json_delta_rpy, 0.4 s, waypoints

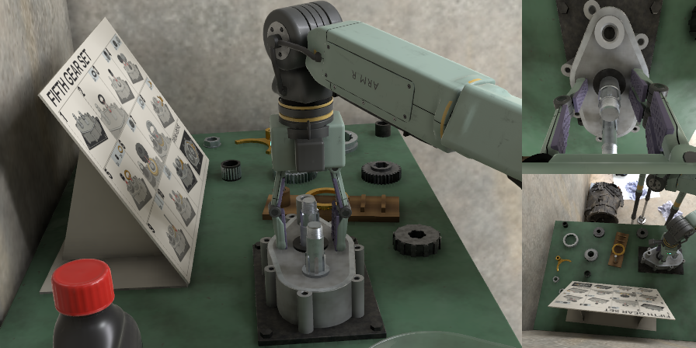R 583 212 73, 0 0 -100, -88 -48 0, 57. Base. Camera 218 1015 527, 43 -81 -39, -89 -45 -5

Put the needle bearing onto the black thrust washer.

{"arm": {"position": {"x": 30.6, "y": -20.3, "z": 44.1}, "rotation": {"roll": 0.4, "pitch": -0.1, "yaw": 0.0}, "grip": 0.44}, "base": {"forward": -0.2, "left": 0.0, "turn_left": 0.0}}
